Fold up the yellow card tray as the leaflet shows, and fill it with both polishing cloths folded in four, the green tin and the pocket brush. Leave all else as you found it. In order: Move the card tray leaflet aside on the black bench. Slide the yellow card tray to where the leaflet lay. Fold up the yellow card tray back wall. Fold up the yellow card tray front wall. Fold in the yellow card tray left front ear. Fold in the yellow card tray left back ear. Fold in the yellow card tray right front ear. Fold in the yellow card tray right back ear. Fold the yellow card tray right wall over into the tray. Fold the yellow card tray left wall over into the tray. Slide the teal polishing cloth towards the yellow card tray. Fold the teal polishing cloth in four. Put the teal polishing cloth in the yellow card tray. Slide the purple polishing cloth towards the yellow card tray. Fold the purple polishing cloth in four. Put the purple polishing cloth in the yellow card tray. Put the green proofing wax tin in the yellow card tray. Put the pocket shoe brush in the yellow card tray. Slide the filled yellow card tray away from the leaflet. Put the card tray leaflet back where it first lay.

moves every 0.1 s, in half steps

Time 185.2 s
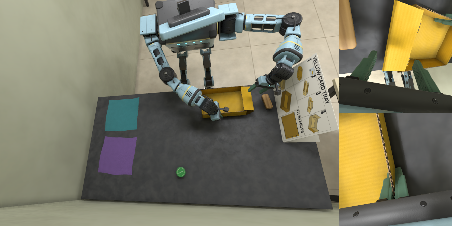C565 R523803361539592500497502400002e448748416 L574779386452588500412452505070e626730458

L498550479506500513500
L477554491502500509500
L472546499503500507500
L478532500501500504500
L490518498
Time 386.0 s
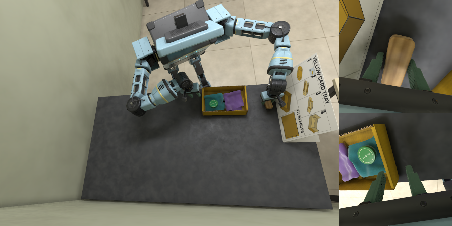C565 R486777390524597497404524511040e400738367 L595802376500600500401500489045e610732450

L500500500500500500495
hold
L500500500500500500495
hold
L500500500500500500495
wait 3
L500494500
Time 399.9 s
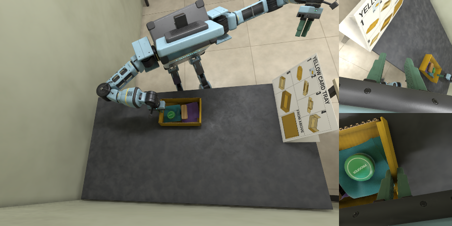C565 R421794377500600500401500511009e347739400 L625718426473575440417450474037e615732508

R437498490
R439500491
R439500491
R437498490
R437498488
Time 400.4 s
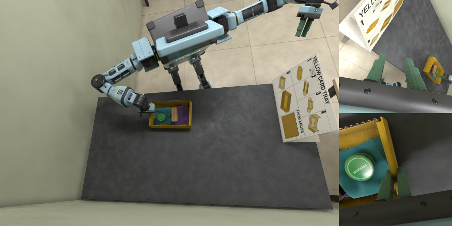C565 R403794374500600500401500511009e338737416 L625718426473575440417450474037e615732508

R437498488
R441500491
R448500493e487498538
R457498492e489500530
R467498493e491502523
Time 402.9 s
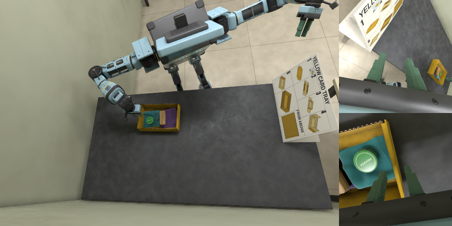C565 R384783371500600500401500510035e333734430 L625718426473575440417450474037e615732508

R492452510
R484456517
R478464526
R474470533500500500505
R474474535e493508541
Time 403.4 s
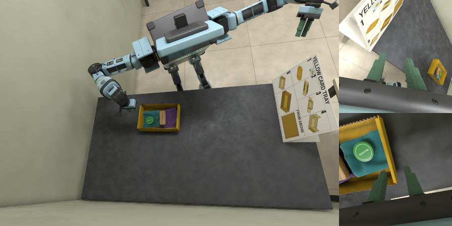C565 R380772377500600499401500510037e332734436 L625718426473575440417450474037e615732508

R474476535
R477480528502500500500
R483486521
R492492510
hold
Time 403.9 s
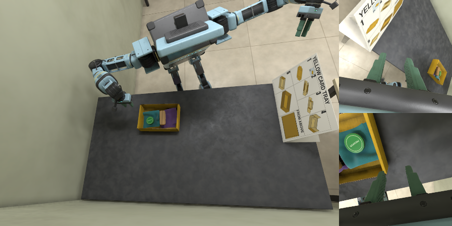C565 R375767384500600500401500510038e331735444 L625718426473575440417450474037e616732508

R500500500500500500504
hold
hold
R500500500500500500497
hold
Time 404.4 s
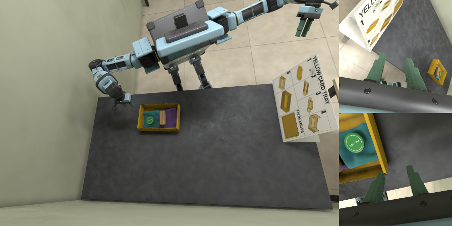C565 R375767384500600500401500510039e331735444 L625718426473575440417450474037e616732508

hold
hold
B500503498
B501507493
B503512489
B505517484
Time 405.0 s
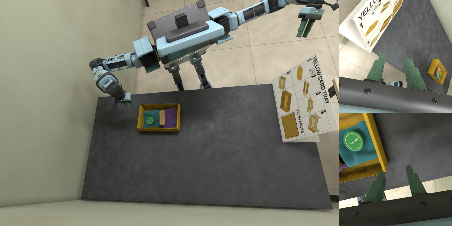C565 R375767386500600500401501512039e333735446 L626718424473575440417450476037e619732506

B506522481
L502500498 B507526477
B507529474
B508532471
B509535469
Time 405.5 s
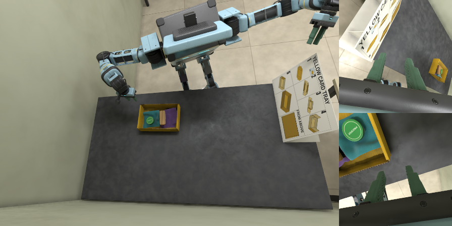C565 R382767395500600500402500521039e345735459 L635718410467575443415450483037e635732492

B510536467
B510537466
B510537466
B510536467
B510535468
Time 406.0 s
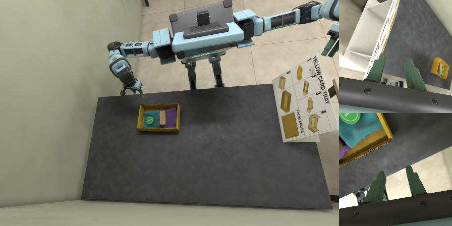C565 R392767406500600500406500533039e363735475 L645718390460575447414450494037e655732471

B509533470
B508530473
B507527476
B506524478
B505520482
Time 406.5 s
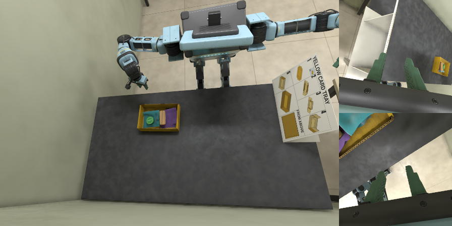C565 R401767415500600500409500542039e379735486 L651718373455575452413450503037e669732453

B504515487
B502509491
B501504495
hold
hold
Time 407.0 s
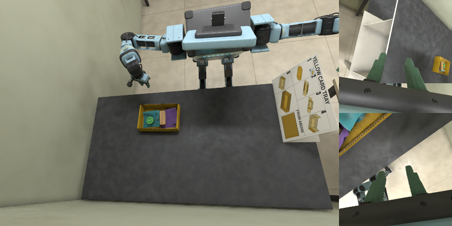C565 R403767417500600500411500545039e384735489 L652718368454575453414450505037e672732448

hold
hold
L497512496
L495524493
L494538489
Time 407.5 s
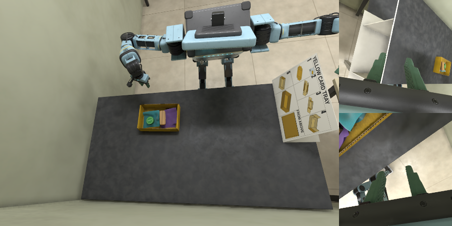C565 R403767417500600500411500545039e384735489 L651721367454575453413450505037e672733449

L492546485
L489552483
L487552482
L483548478
L478546475
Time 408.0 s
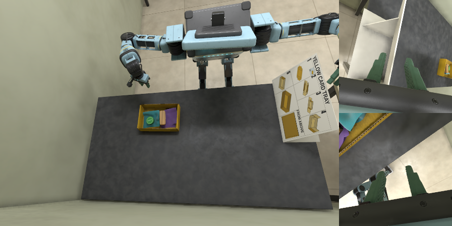C565 R403767417500600500411500545039e384735489 L648735362453575453414450506037e673735453

L476544473
L476540475
L481534479
L486524484
L493512491
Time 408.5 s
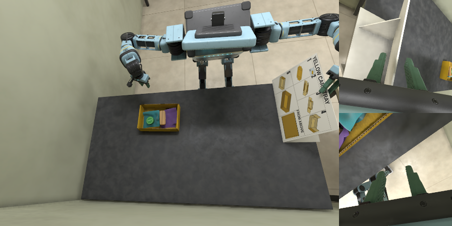C565 R403767417500600500411500545039e384735489 L642744357453575453414450506037e673735452

L498504498
hold
hold
L502500500500500500492
L504502499
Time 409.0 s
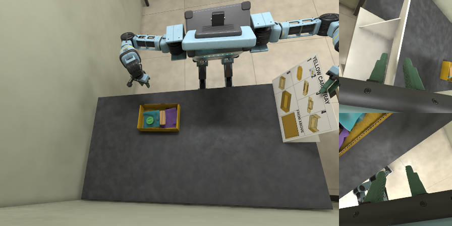C565 R403767417500600500411500545039e384735489 L643744357453575453414450506029e673735452

L504502499500500500492
hold
L500500500500500500492
L500500500
L500500500500500498494
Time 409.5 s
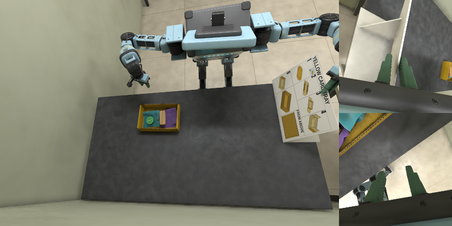C565 R403767417500600500411500545039e384735489 L643744356453575453414450506009e673735452

hold
L500500500500500500497
hold
L502502500500500500497
hold
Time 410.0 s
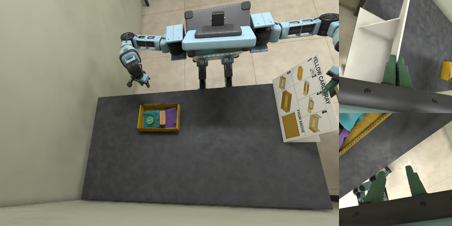C565 R403767417500600500411500545039e384735489 L643744356454575453414450506003e673735452

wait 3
L502498500
L502496500
L500490500
L498484500
L498474500
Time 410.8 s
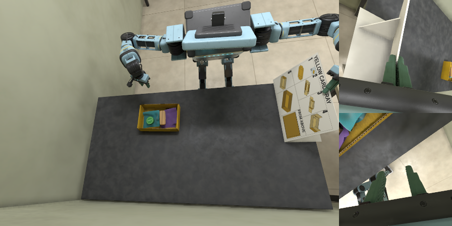C565 R403767417500600500411500545039e384735489 L643743356454576453413451506003e673735451

L498464500
L496448501
L492438501500502502500
L474442500498508502500
L453456497498514502500
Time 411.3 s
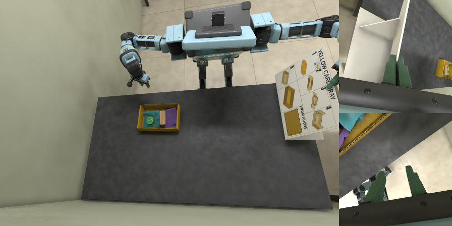C565 R403767417500600500411500545039e384735489 L641730357453576455413451508003e672732445

L439474497498518502500
L431490498500520502500
L429498498500522500500
L429498498500522500500
L429498498500522502500e490486471
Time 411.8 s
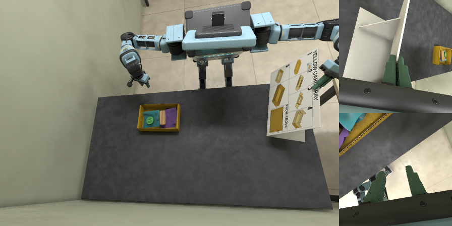C565 R403767417500600500411500545039e384735489 L623727356445575464416451524003e670729436

L429498498500522502500e489482469
L429496498500522500500
L429498498500522500500
L431498498500522502500
L431498498500522502500
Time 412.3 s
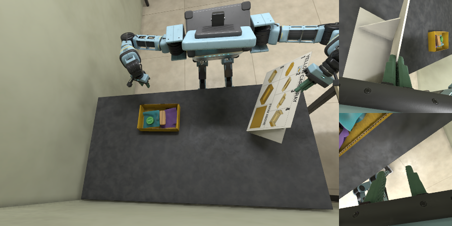C565 R403767417500600500411500545039e384735489 L604727355439575476423450541003e667726427

L431498498500522500500
L429498498500522500500
L429498500500522502500
L431498500500520502500e476484461
L432498502500520500500e472480458
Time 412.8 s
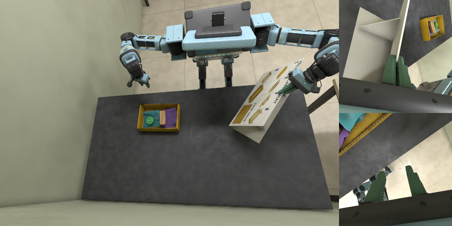C565 R403767417500600500411500545039e384735489 L585727355435575489433450556003e661723416

L430498502500522500500e469484456
L430500504502522500500
L432500506502522502500
L432498508500522502500
L432498508500522500500
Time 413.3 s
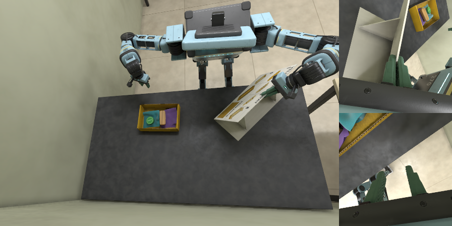C565 R403767417500600500411500545039e384735489 L566727356434575503446450568003e652719403

L430498508500522500500
L430498508502522502500
L432498508502522502500e452486461
L434498508500522500500
L432498508500522500500
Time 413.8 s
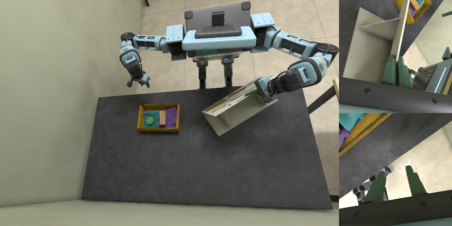C565 R403767417500600500411500545039e384735489 L548727358436575517462450578003e639716392

L432500506500522500500
L432500506500522502500
L432498508500522502500
L432500508502522500500
L436506507502520500500
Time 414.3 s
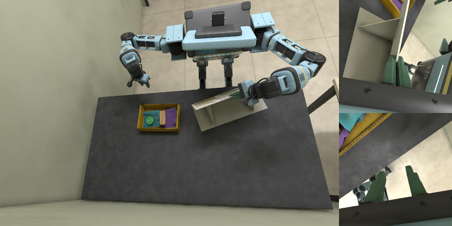C565 R403767417500600500411500545039e384735489 L530727360441575530479450584003e622715382

L448524506500516502500
L464542503500510502500
L484544500502506500500
L496534501e500508498
L500518502e504500501
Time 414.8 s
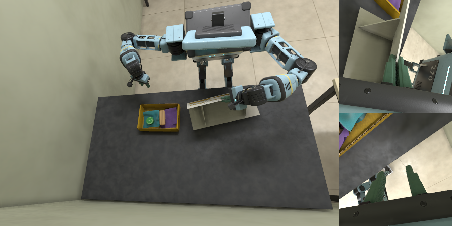C565 R403767417500600500411500545039e384735489 L521736361444575536488450586003e615719379

Le504500501
hold
hold
L502508500
L500514500
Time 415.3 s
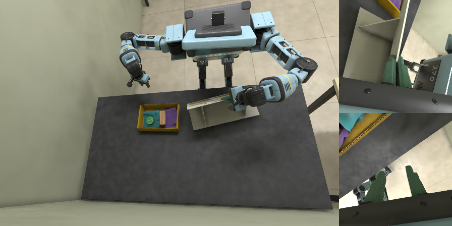C565 R403767417500600500411500545039e384734489 L522737361444575535488450586003e616719379

L500520500
L500520500
L500520500
L500516500
L502512500
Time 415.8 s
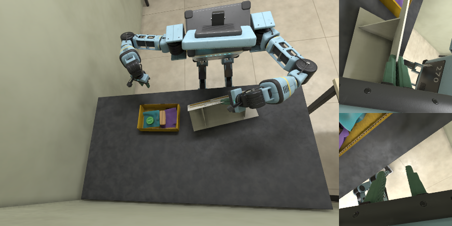C565 R403767417500600500411500545039e384734489 L521743361444575535488450586003e617722378

L502508500
L500506500
hold
hold
L500500500
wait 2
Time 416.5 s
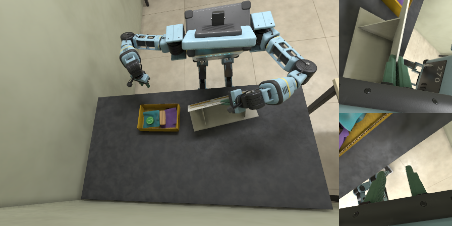C565 R403767417500600500411500545039e384734489 L521744361444575536488450586003e617723378

L500502502500500500517
hold
hold
hold
L500500498500500500516
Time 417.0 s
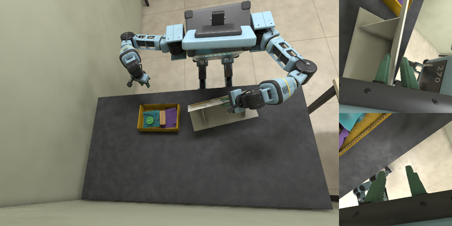C565 R403767417500600500411500545039e384734489 L522744361444575536488450586020e617723378

hold
hold
hold
L504494499
L511484494
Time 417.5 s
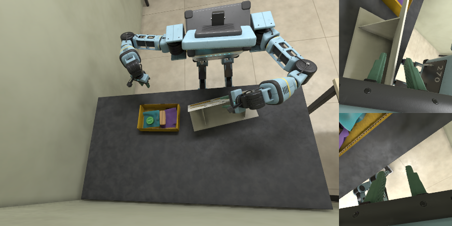C565 R403767417500600500411500545039e384734489 L522744361444575536488450586036e617723378

L520472487
L530462482500500500504
L533454479
L535452479
L536454483
